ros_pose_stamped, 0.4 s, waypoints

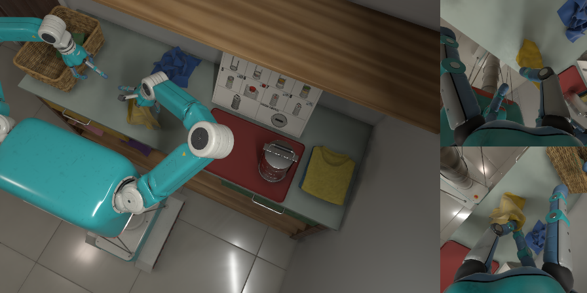R 360 -79 259, 1 50 -87, 100 -1 1, 0, tips 0 -2 123, 81 0 120, 0 4 127, -76 0 122. L 386 154 268, -1 -19 -98, 100 -4 0, 30, tips 0 22 123, 96 0 108, 0 -22 123, -90 0 114. Base. Camera -44 -583 1330, 31 14 -94, 40 -92 0
right_pose: {position: {x: 0.3599, y: -0.0792, z: 0.2589}, orientation: {x: -0.685, y: -0.680, z: -0.188, w: 0.179}}
right_gripper: {position: 0.0000}
right_thumb: {thumb_x: 0.0000, thumb_y: -0.0025, thumb_z: 0.1233}
right_index: {index_x: 0.0805, index_y: 0.0000, index_z: 0.1203}
right_middle: {middle_x: 0.0000, middle_y: 0.0044, middle_z: 0.1272}
right_ring: {ring_x: -0.0756, ring_y: 0.0000, ring_z: 0.1218}
left_pose: {position: {x: 0.3859, y: 0.1537, z: 0.2684}, orientation: {x: 0.718, y: 0.689, z: -0.069, w: 0.067}}
left_gripper: {position: 0.0303}
left_thumb: {thumb_x: 0.0000, thumb_y: 0.0220, thumb_z: 0.1229}
left_index: {index_x: 0.0960, index_y: 0.0000, index_z: 0.1083}
left_middle: {middle_x: 0.0000, middle_y: -0.0217, middle_z: 0.1229}
left_ring: {ring_x: -0.0897, ring_y: 0.0000, ring_z: 0.1140}
base: {forward: 0.0000, left: 0.0000, turn_left: 0.000}

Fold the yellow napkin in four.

right_pose: {position: {x: 0.3611, y: -0.0761, z: 0.2744}, orientation: {x: -0.691, y: -0.685, z: -0.167, w: 0.158}}
right_gripper: {position: 0.0004}
right_thumb: {thumb_x: 0.0000, thumb_y: 0.0251, thumb_z: 0.1002}
right_index: {index_x: 0.0849, index_y: 0.0000, index_z: 0.1172}
right_middle: {middle_x: 0.0000, middle_y: -0.0414, middle_z: 0.0861}
right_ring: {ring_x: -0.0757, ring_y: 0.0000, ring_z: 0.1218}
left_pose: {position: {x: 0.3851, y: 0.1636, z: 0.2655}, orientation: {x: 0.697, y: 0.702, z: -0.102, w: 0.104}}
left_gripper: {position: 0.0302}
left_thumb: {thumb_x: 0.0000, thumb_y: 0.0218, thumb_z: 0.1228}
left_index: {index_x: 0.0959, index_y: 0.0000, index_z: 0.1088}
left_middle: {middle_x: 0.0000, middle_y: -0.0223, middle_z: 0.1231}
left_ring: {ring_x: -0.0931, ring_y: 0.0000, ring_z: 0.1108}
